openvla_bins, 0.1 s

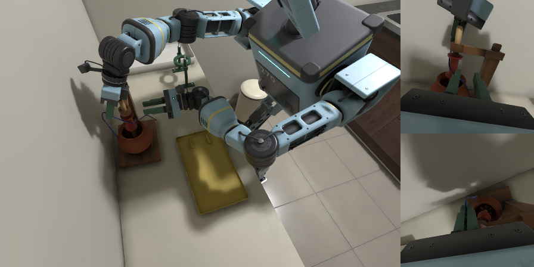R -300 -63 665, -36 75 56, -17 -64 75, 3. L -202 -96 756, -97 19 -12, -23 -80 56, 30. Base. Camera 765, 3 -58 -82

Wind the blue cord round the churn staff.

127 125 130 117 153 149 1 115 128 128 127 125 130 68 128 128 128
